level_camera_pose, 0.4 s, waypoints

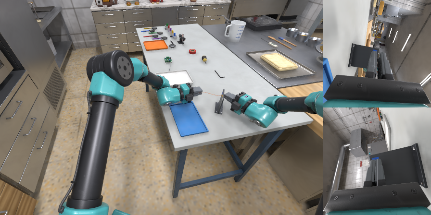R 343 536 636, -58 4 81, -3 100 -6, 0. L 200 537 679, 95 1 31, 0 -100 3, 7. Camera 625, 0 70 72, 100 0 0
R586634409442504581497600494000 L550634420595501531500400503007

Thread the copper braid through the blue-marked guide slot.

R586634409442504581497600493000 L550634420595501531500400503020
